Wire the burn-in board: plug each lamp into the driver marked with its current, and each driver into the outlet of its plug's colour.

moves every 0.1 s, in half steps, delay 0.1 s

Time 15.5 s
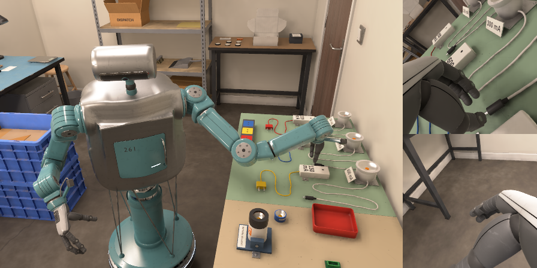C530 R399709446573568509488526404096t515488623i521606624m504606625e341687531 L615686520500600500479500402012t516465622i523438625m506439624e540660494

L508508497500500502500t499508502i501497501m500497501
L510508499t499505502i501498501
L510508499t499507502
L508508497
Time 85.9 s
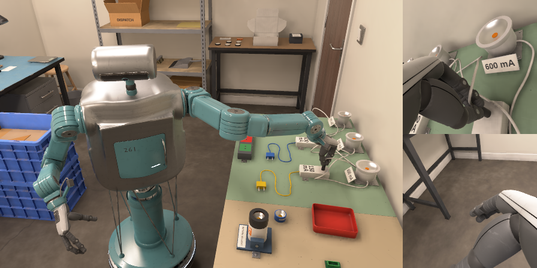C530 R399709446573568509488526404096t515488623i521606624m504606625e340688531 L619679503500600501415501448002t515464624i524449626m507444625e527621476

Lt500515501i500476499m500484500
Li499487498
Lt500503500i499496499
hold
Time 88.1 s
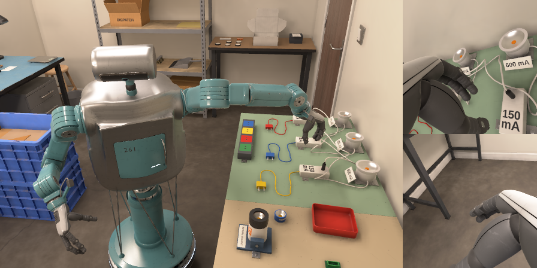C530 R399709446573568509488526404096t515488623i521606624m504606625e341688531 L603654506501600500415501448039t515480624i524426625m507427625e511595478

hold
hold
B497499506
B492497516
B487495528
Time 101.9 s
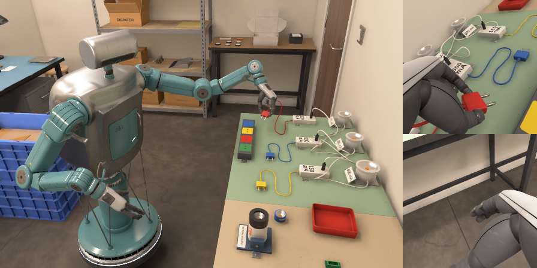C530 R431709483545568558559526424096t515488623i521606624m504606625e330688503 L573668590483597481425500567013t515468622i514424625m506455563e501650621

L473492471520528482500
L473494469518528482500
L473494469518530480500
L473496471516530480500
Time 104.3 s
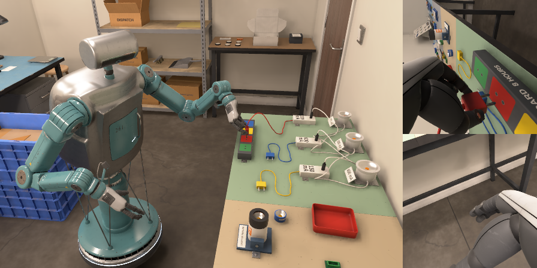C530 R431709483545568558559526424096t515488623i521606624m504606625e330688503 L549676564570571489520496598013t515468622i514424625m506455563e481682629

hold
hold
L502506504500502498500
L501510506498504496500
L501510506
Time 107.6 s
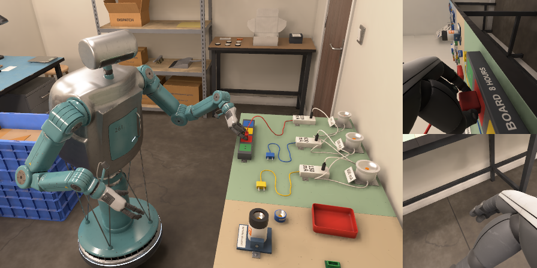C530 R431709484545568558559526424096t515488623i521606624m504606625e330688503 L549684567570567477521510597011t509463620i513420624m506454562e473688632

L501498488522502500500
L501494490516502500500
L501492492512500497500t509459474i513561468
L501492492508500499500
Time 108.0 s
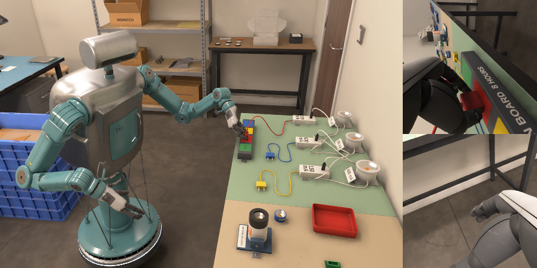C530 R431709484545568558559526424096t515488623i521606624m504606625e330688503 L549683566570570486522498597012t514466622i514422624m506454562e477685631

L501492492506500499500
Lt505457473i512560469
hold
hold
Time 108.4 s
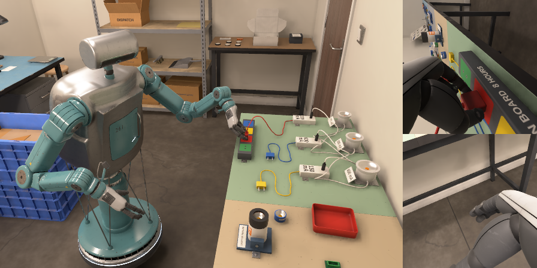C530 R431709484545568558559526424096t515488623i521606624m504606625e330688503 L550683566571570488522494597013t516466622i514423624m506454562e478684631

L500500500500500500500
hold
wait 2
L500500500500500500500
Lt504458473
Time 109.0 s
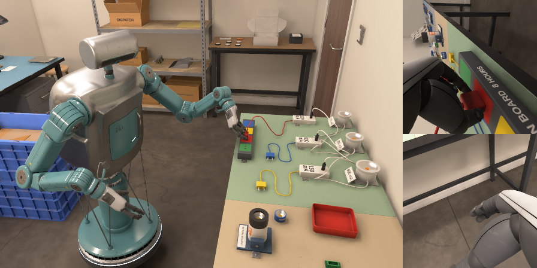C530 R431709483545568558559526424096t515488623i521606624m504606625e330688503 L550683566570570488523495597012t515466622i514422624m506454562e478684631

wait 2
Lt502468484i508547484
Lt500490497i502515499
Lt500501500i500499500
Lt500500499
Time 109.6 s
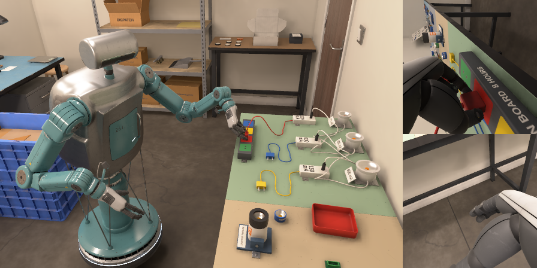C530 R431709483545568558559526424096t515488623i521606624m504606625e330688503 L549683566570570487523495597014t515468623i514423625m506454562e478684631

Lt500500499i500497499
Lt500501500i500498500
Lt500508501i500494501m500501502
Lt500524502i501488501m500501506
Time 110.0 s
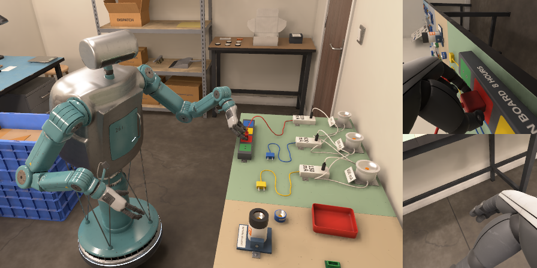C530 R431709483545568558559526424096t515488623i521606624m504606625e330688503 L550683566570570488523495597018t515469622i513418624m506454562e478684631

Lt500524502i501488501
Lt500517501i501494500m500500506
Li501500500m500500506
Li501503500m500501505
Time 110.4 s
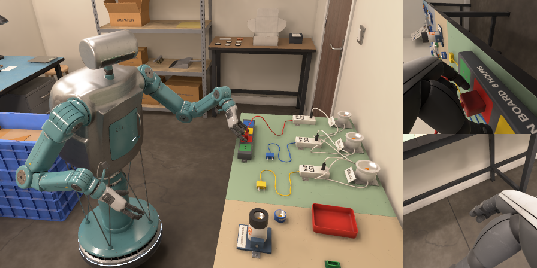C530 R431709483545568558559526424096t515488623i521606624m504606625e330688503 L550683566570570488522494597046t515492624i514407625m506456569e478684631

Li500504500
L500496496i500504500
L499494494500500498500i500503500m500500501
L496494496
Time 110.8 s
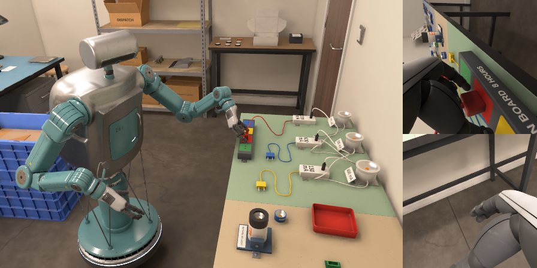C530 R431709484545568558559526424096t515488623i521606624m504606625e330688503 L550682565570570488522494597045t515494624i515411625m506457573e478684631

L492494499
L484490502
L477480506
L475462507
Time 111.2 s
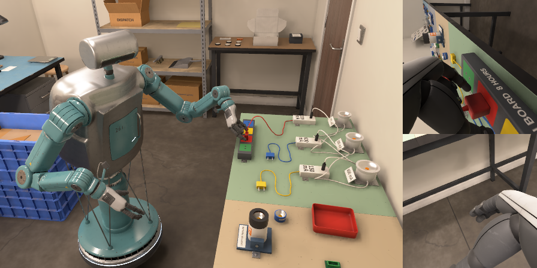C530 R431709483545568558559526424096t515488623i521606624m504606625e330688503 L547680565571569488522494597044t515494624i515412625m506456574e478684632

L476442503500498502500
L478424500501492506500
L484418496503486512500
L494434495502480520500
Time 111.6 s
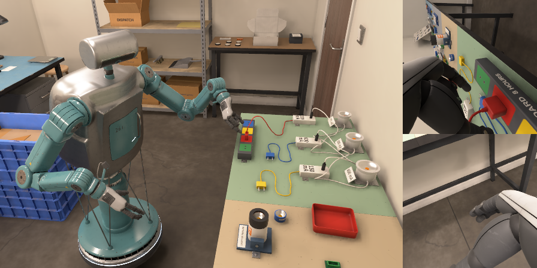C530 R431709484545568558559526424096t515488623i521606624m504606625e330688503 L542668566570571491519494598044t515494624i515412625m506456574e484678630

L505456492501476526500e539460452
L511470491501474528500
L513476489499472528500
L515480490499472526500e527458475
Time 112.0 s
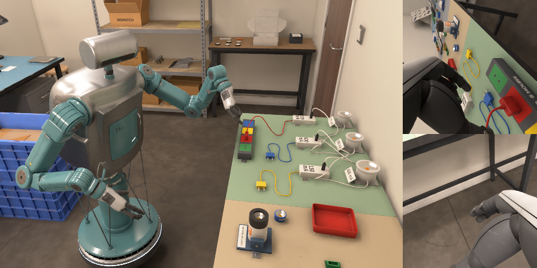C530 R431709483545568558559526424096t515488623i521606624m504606625e330688503 L543659565556583502503495600044t515494624i515412625m506456574e492670620

L517484490497472526500e526456485
L521484490495472526500e525456491
L523488488493474527500e523458492
L525490489493474525500e517462488
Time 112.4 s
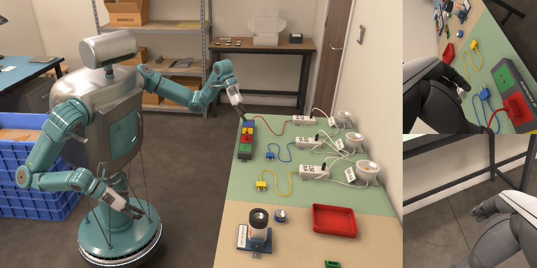C530 R431709484545568558559526424096t515488623i521606624m504606625e330688503 L546656563538592510483496599044t515494624i515412625m506456574e497661618

L527492491491472525500
L527494489489472525500
L529496489489472525500
L529498489488472523500
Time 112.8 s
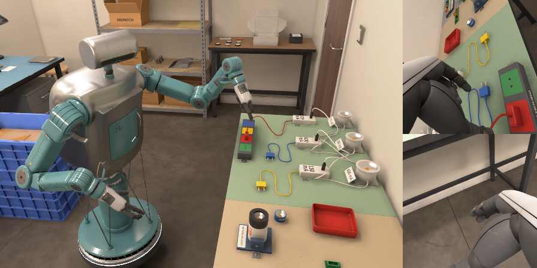C530 R431709483545568558559526424096t515488623i521606624m504606625e330688503 L551655561517598510465497594044t515494624i515412625m506456574e499655613

L529498489488472523500
L529500489486472523500
L531502491486472521500
L531504491484472520500
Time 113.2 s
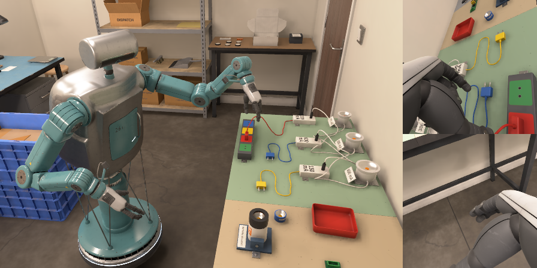C530 R431709483545568558559526424096t515488623i521606624m504606625e330688503 L556655558499600502447498585044t515494624i515412625m506456574e500650608

L531506491482472520500
L529506491482472518500
L529510491482472518500
L527510491480472516500
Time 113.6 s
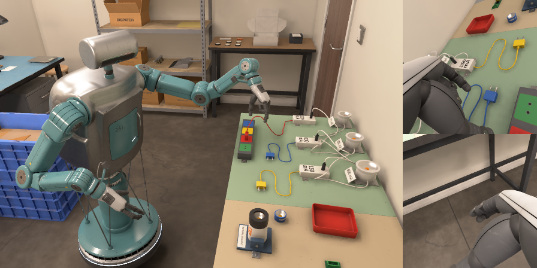C530 R431709484545568558559526424096t515488623i521606624m504606625e330688503 L562656556485598488431498573044t515494624i515412625m506456574e501647606

L527512493478472516500
L527514495478472516500
L525516495476472514500
L523518494477472512500
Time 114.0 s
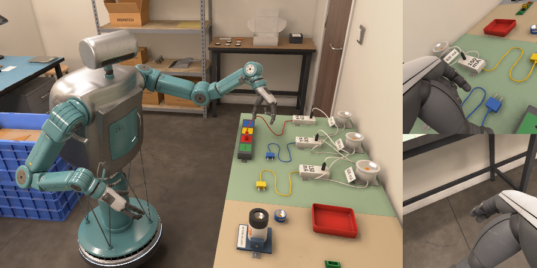C530 R431709484545568558559526424096t515488623i521606624m504606625e330688503 L567658554477593469418499558044t515494624i515412625m506456574e500648606

L521522494477472512500
L519522496477472512500
L517526496475472511500
L517530496473472509500
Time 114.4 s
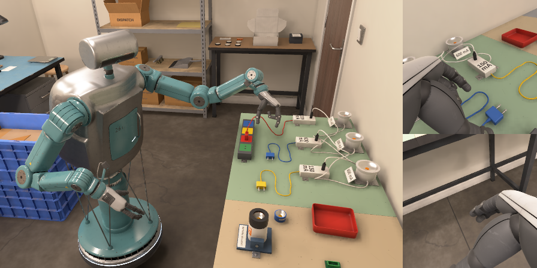C530 R431709483545568558559526424096t515488623i521606624m504606625e330688503 L571662552478584450408500540044t515494624i515412625m506456574e498655606

L517542496475472507500
L517564496479476506500
L515580496483482504500
L511576495e483536512
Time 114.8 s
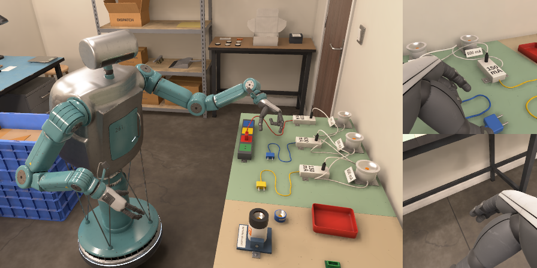C530 R431709483545568558559526424096t515488623i521606624m504606625e330688503 L575672550484573433403500523044t515494624i515412625m506456574e493665606

L504556498498496500500e490522515
L502530500
hold
hold
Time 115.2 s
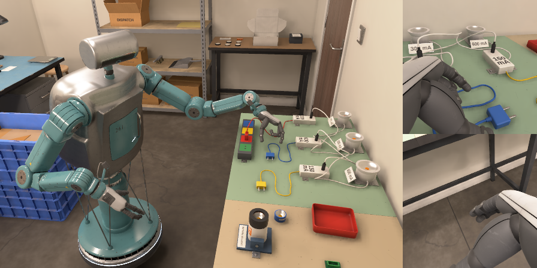C530 R431709484545568558559526424096t515488623i521606624m504606625e330688503 L576682550486571431402500520044t515494624i515412625m506456574e492668608

L500500500
hold
hold
L496514479498502500500t500497500i500504500
L492526461t500495500i500506500
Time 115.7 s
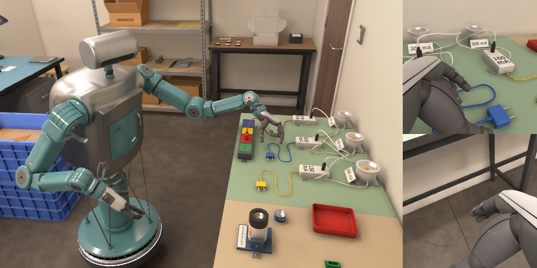C530 R431709484545568558559526424096t515488623i521606624m504606625e330688503 L576683548486571431402500520044t515493624i515413625m506456574e492668607

L489536453500502500500i500506500
L491534457500502500500t500496500i500505500
R500500500 L491532467t500496500i500505500
L496524479i500505500
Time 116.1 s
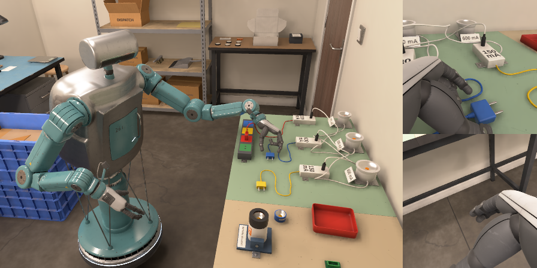C530 R431709483545568558559526424096t515488623i521606624m504606625e330688503 L574690540484570431403500522035t515488624i515420625m506456574e490669603

L497516490500500500500t500497500i500505500
L499510494t500496500i500505500
Li500505500
L500502498t501496500i500504500
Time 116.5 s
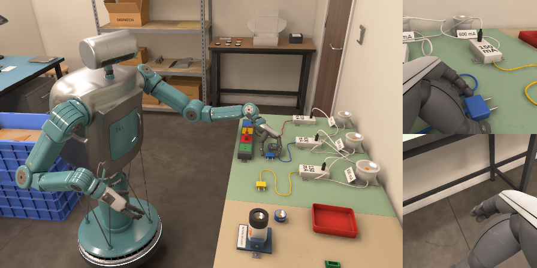C530 R431709483545568558559526424096t515488623i521606624m504606625e330688503 L573692538484570431403500522028t515484624i515426625m506456574e490669602

Lt500496500i500504500
L500500500t500496500i500504500
Lt500496500i500504500
Lt500496500i500504500
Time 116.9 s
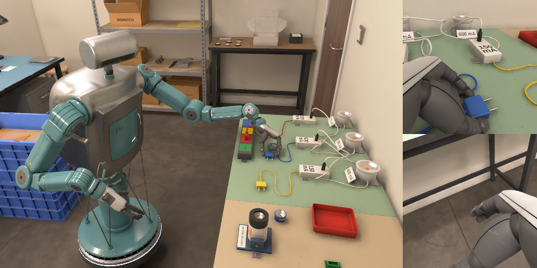C530 R431709483545568558559526424096t515488623i521606624m504606625e330688503 L573692538484570431403500522021t515480624i515430625m506456574e490669602

Lt500496500i500502500
Lt501480495i502519494m500500499
Lt504461484i506538482m500500497
Lt507448471i510550468
Lt507449472i510549469m500500497
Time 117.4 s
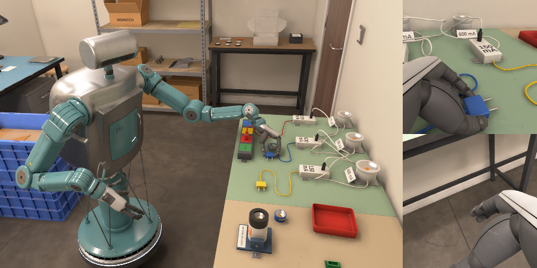C530 R431709483545568558559526424096t515488623i521606624m504606625e330688503 L573692538484570431403500522016t515475624i516432625m506456572e490669602

Li510550468m500500497
Lt507453474i511553467m500500497
Li511555466m500500497
L500486500
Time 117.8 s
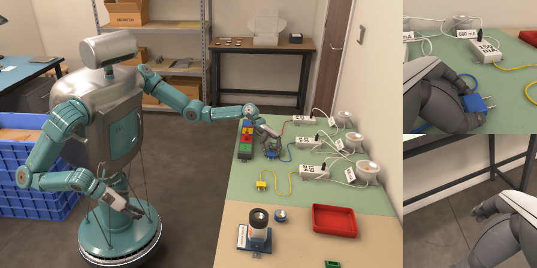C530 R431709483545568558559526424096t515488623i521606624m504606625e330688503 L573692538484570431403500522014t515471623i515428625m506456568e490669602

L500460502t507455475m500500497
L500428504
L497404510502502498500m500500497e520474518
L496396516508508497500e530458523
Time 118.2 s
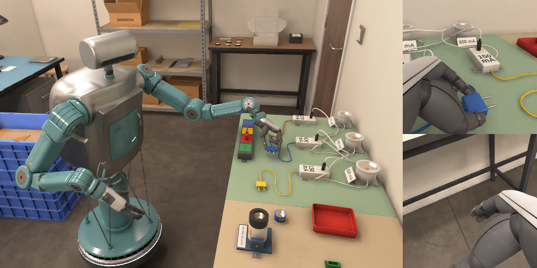C530 R431709483545568558559526424096t515488623i521606624m504606625e330688503 L573679539484571431403500523014t515471623i515428625m506456565e492666603

L493400523517516496500
L493416525521524494500t506455475m500499498
L493436525525528493500
L493452527525528491500
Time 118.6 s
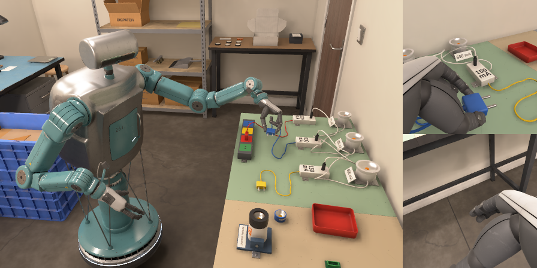C530 R431709483545568558559526424096t515488623i521606624m504606625e330688503 L572662544478580445407500537015t515471623i515428625m506455563e499653606

L493462527525528489500
L491466529526528487500
L491470529526528485500
L489474531524528484500
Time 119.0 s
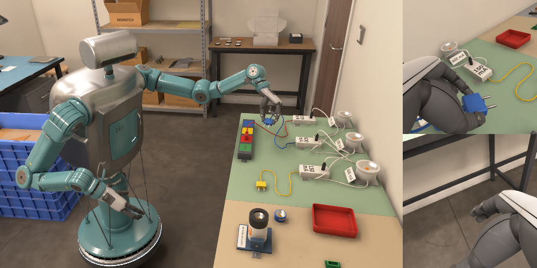C530 R431709483545568558559526424096t515488623i521606624m504606625e330688503 L570655551478591465416500555015t515471623i515428625m506455562e502644607

L488478535524528484500
L488482537522526482500
L486484537522526482500
L486486539520528482500
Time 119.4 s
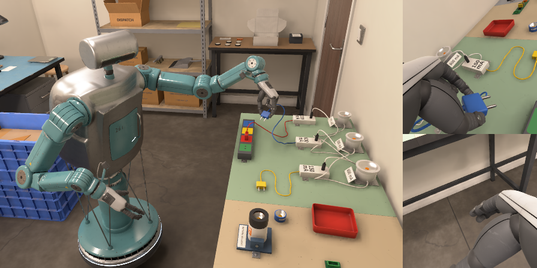C530 R431709483545568558559526424096t515488623i521606624m504606625e330688503 L568652559485597484428500570015t515471623i515428625m506455562e503641610

L486488539518528480500
L486492541518528478500
L484494541518528478500
L483496542516528478500
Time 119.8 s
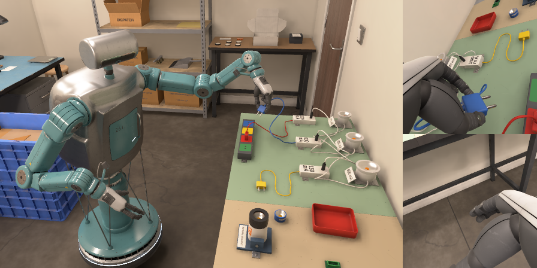C530 R431709483545568558559526424096t515488623i521606624m504606625e330688503 L565650568498600499444500583015t515471623i515428625m506455562e503642616

L483498542514528477500
L483502542514528477500
L483504542513526475500
L483504542511526475500
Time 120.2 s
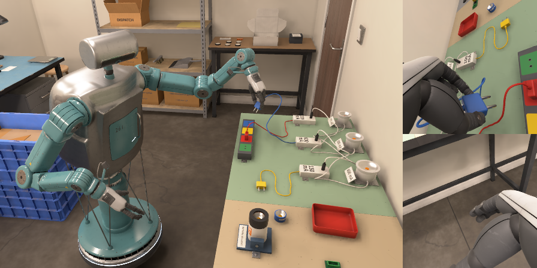C530 R431709483545568558559526424096t515488623i521606624m504606625e330688503 L562650578517598508461499592015t515471623i515428625m506455562e501648624

L485506543511528475500
L486510541509528475500
L486512539507526473500
L486514539505526472500
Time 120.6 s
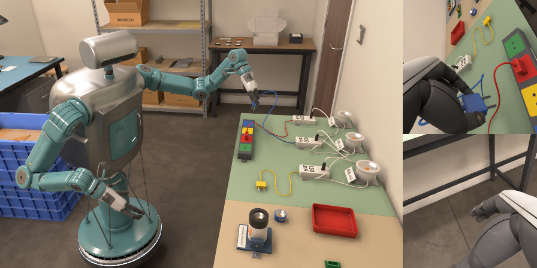C530 R431709483545568558559526424096t515488623i521606624m504606625e330688503 L560651586537592508480499598015t515471623i515428625m506455562e498654635

L486516537505528472500
L486520535505528474500
L486524533503528474500
L489528531501528472500
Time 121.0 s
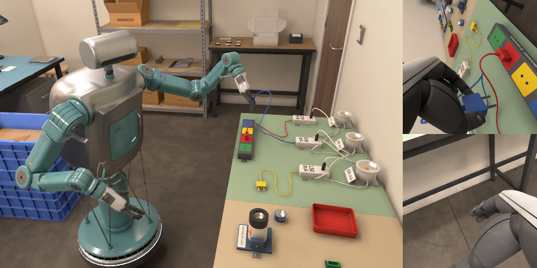C530 R431709483545568558559526424096t515488623i521606624m504606625e330688503 L558655593556583501500498600015t515471623i515428625m506455562e491661646

L489534531499526472500
L491550531497524476500
L491576531498520480500t506456476
L493584523499514488500
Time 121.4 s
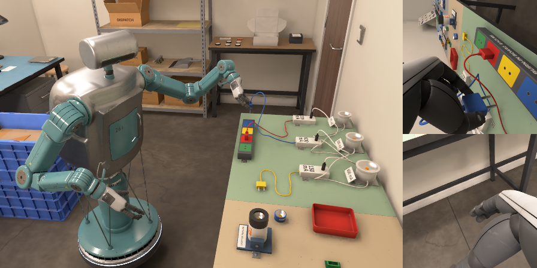C530 R431709483545568558559526424096t515488623i521606624m504606625e330688503 L557665599569571490517498599015t514471623i515428625m506455562e480670655

L495570512499506494500
L500544504
L500520502
hold
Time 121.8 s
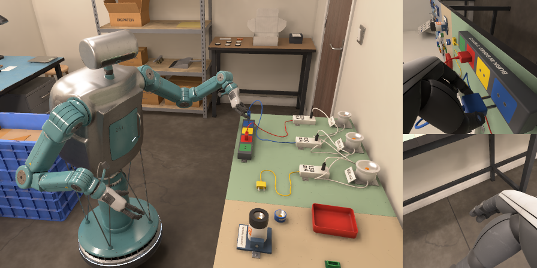C530 R431709483545568558559526424096t515488623i521606624m504606625e330688503 L556675601571569487519499598015t514471623i515428625m506455562e475675657

hold
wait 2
L502506500498502502500
L504512502496502504500
L502514502
